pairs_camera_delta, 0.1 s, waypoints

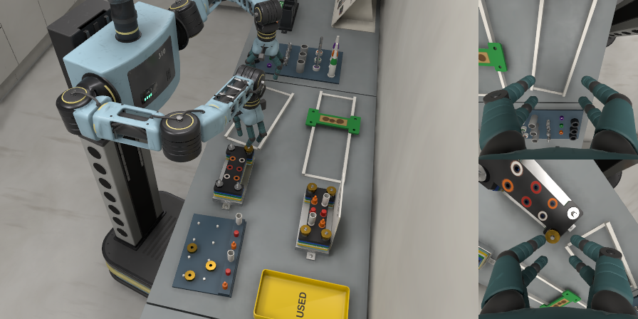R 32 -74 1389, 1 66 75, -50 -65 58, 35, tips 18 -26 131, 19 26 131, -19 25 131, -19 -25 131. L 85 -301 1520, -1 66 75, -97 -17 14, 67, tips 19 41 131, 19 -41 131, -19 -41 131, -19 41 131. Base. Camera 1115, 1 -66 -75

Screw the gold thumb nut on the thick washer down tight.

R: position x=+1 y=+4 z=-5 rotation rx=-0.1 ry=+8.2 rz=+9.4 grip=+1 thumb thumb_x=+0 thumb_y=+0 thumb_z=+0 index index_x=+0 index_y=+0 index_z=+0 middle middle_x=+0 middle_y=+0 middle_z=+0 ring ring_x=+0 ring_y=+0 ring_z=+0 | L: position x=+0 y=+0 z=+0 rotation rx=+0.0 ry=+0.1 rz=-0.1 grip=+1 thumb thumb_x=+0 thumb_y=+0 thumb_z=+0 index index_x=+0 index_y=-1 index_z=+0 ring ring_x=+0 ring_y=+2 ring_z=+0 | base forward=+0 left=+0 turn_left=+0.0
